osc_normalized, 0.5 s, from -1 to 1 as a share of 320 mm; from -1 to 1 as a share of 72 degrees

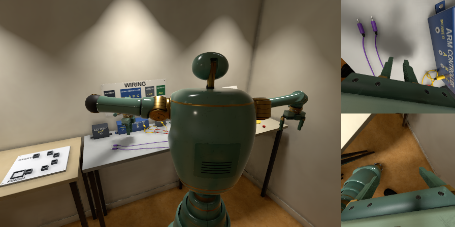R 314 -597 122, 0 0 -100, 0 -100 0, 110. L 352 477 73, 2 1 -100, 98 -22 2, 28. Base. Camera -709 174 646, 93 1 -38, 1 -100 0

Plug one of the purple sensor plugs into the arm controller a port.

[0.000, 0.000, 0.000, 0.000, 0.000, 0.000, -1.00, -0.180, 0.223, -0.001, -0.006, 0.001, 0.249, 0.49, 0.000, 0.000, 0.000]
